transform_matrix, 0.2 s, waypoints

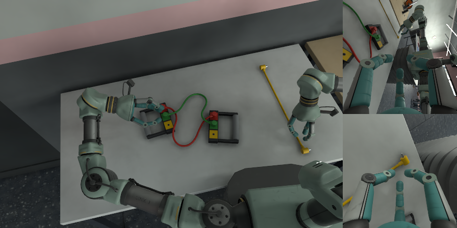R 359 -188 65, -43 -4 -90, -57 79 23, 25, tips 0 -20 147, 18 10 147, -18 10 147. L 429 363 230, -13 -95 -30, 13 -31 94, 35, tips 0 26 147, 22 -13 146, -22 -12 146. Base. Camera -56 301 1044, 50 2 -86, -8 -99 -7
right matrix: -0.704 -0.567 -0.427 0.359 -0.612 0.790 -0.040 -0.188 0.360 0.233 -0.903 0.065; gripper: 0.025; thumb: 0.000 -0.020 0.147; index: 0.018 0.010 0.147; middle: -0.018 0.010 0.147
left matrix: 0.984 0.130 -0.125 0.429 -0.079 -0.315 -0.946 0.363 -0.162 0.940 -0.299 0.230; gripper: 0.035; thumb: 0.000 0.026 0.147; index: 0.022 -0.013 0.146; middle: -0.022 -0.012 0.146
base: 0.000 0.000 0.000

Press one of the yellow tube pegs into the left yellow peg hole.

right matrix: -0.710 -0.554 -0.435 0.356 -0.598 0.800 -0.042 -0.196 0.372 0.230 -0.899 0.060; thumb: 0.000 -0.021 0.147; middle: -0.017 0.010 0.147
left matrix: 0.983 0.128 -0.131 0.426 -0.085 -0.316 -0.945 0.366 -0.162 0.940 -0.300 0.231
